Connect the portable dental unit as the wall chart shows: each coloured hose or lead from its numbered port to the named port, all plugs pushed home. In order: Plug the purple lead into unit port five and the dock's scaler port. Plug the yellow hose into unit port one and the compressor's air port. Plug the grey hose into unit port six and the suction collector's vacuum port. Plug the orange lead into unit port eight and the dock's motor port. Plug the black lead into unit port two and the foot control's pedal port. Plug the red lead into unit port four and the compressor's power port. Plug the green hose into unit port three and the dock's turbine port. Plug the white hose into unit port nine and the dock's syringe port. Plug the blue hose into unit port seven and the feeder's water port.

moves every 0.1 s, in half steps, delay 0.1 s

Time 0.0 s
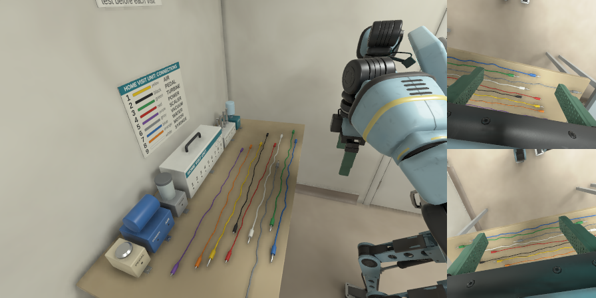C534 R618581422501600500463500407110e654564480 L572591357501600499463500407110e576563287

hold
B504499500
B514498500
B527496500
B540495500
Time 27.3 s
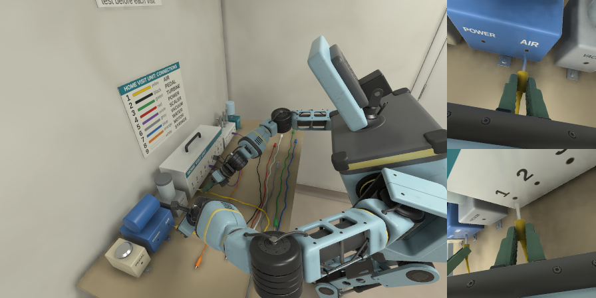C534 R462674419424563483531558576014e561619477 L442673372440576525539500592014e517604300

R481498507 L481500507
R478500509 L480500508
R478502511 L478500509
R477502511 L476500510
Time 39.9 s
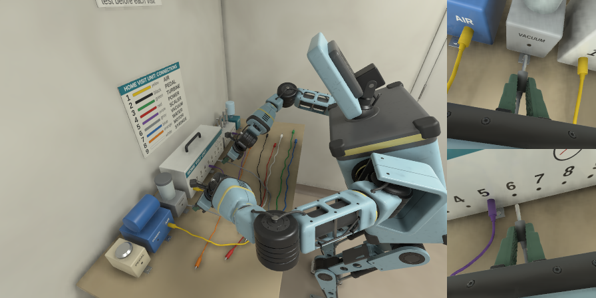C534 R485672469441577525538499592014e571597501 L455672394441577523536500593014e520608316

hold
R502502499
hold
hold
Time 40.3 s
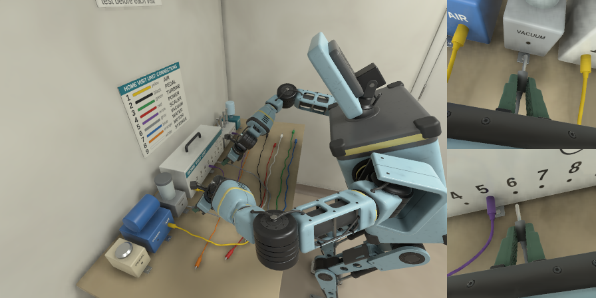C534 R484673469440577523537500593014e571598501 L455674395440576524537500593014e520609316

R491500504500502500500 L491500504
R483500507499504498500 L481500507499502498500
R481500507499502498500 L480500508
R483500507 L483500507
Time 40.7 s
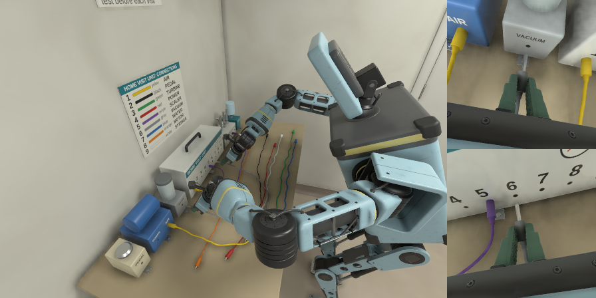C534 R483673470441577524537500593014e570598500 L454673395440577524538500593014e520609317

R483500507 L485500506
R481500507 L483500507
R480500508 L480500508
R478500511 L476500510
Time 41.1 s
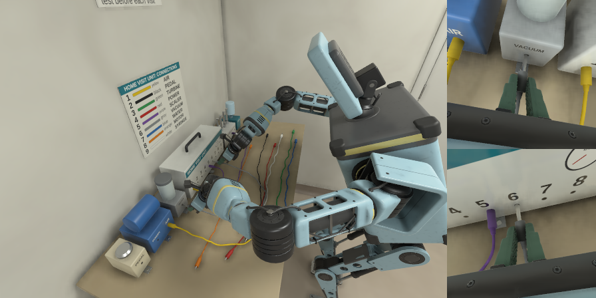C534 R478673472441577524538500593014e569600499 L449674397441577525538500592014e518609320

R477500511 L476500510
R473500513 L472500511
R469502514 L468502512501500502500
R467502515 L466502513
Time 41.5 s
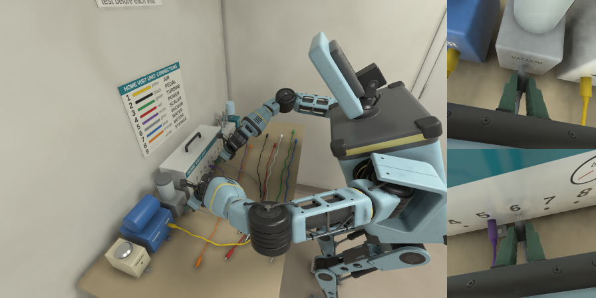C534 R475673473442578524538500593014e568602497 L445673398442577524538500592014e517609324

R467502515 L466502513
hold
hold
hold
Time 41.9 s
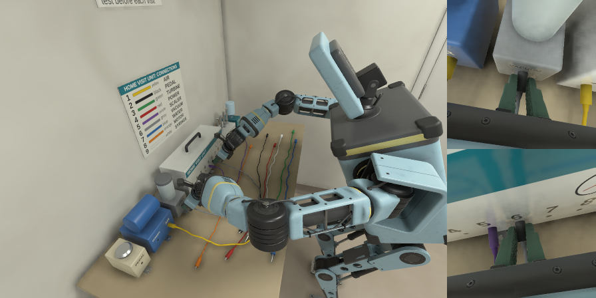C534 R472673474442578523538500593014e567604496 L443674399442578524538500593014e517610327

R493500503501500502500 L493500503501500502500
R497500499500500500514 L497500499500500500514
R499500498 L499500498
hold
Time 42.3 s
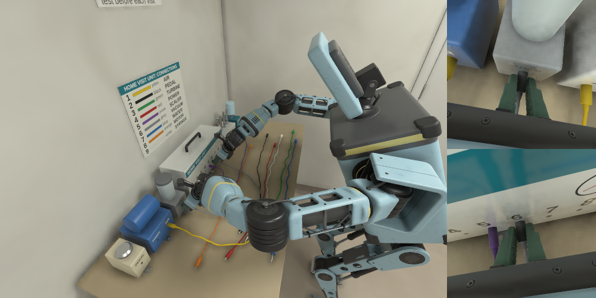C534 R472673474442578523538500593022e567604496 L443674399442578524538500593016e517610326

hold
R504496500 L504496499
R517476500 L514478492
R532458498500504500500e513456516 L525460482500496500500
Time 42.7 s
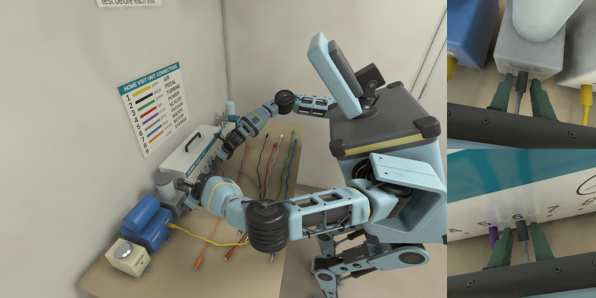C534 R472673474442578523538500593028e568603496 L443673399442578524538500593028e517610326

R535458501500514500500 L527460475500484500500
R535470508500526500500 L523472472500470500500
R534478515500530500500 L517480472501464502500
R535484518500532500528 L516486470501464502528e502482499
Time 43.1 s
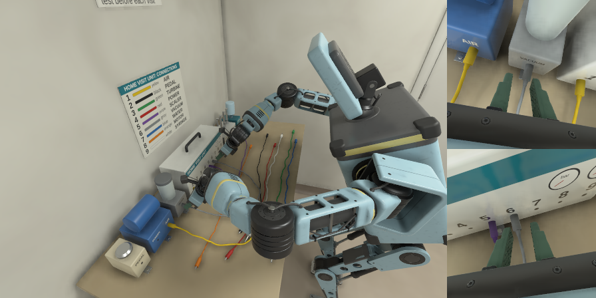C534 R480665474445578530547500588028e570595499 L448666394439578517527500596028e519606320

R538484520502532499500 L517486467500464500500e501486502
R540486521502532499500 L518488465498464501500e501490502
R541490523500534500500 L518494463498464501500
R541494527500536500500 L516496464500464500500
